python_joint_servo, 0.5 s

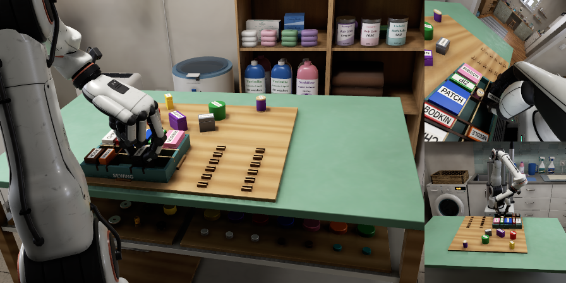R joints -28 4 113 -64 102 96, 474 75 71, -1 -1 -100, -2 -100 1, 20, tips 21 44 176, 34 85 178, 8 86 177, -15 61 79, -31 59 73. Torso joints 412. Base. Camera -332 -343 559, 84 26 -47, 25 -97 -8
arm.servo_j([-0.486, 0.072, 1.968, -1.115, 1.782, 1.681])
arm.gripper.move(0.020)
arm.move_thumb(0.021, 0.044, 0.176)
arm.move_index(0.034, 0.085, 0.178)
arm.move_middle(0.008, 0.086, 0.177)
arm.move_ring(-0.015, 0.061, 0.079)
arm.move_little(-0.031, 0.059, 0.073)
torso.move(0.412)
base.move(0.000, 0.000, 0.000)

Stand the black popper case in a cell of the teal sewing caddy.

arm.servo_j([-0.487, 0.081, 1.980, -1.105, 1.758, 1.704])
arm.gripper.move(0.005)
arm.move_thumb(0.021, 0.052, 0.175)
arm.move_index(0.033, 0.081, 0.177)
arm.move_middle(0.008, 0.082, 0.176)
arm.move_ring(-0.015, 0.062, 0.079)
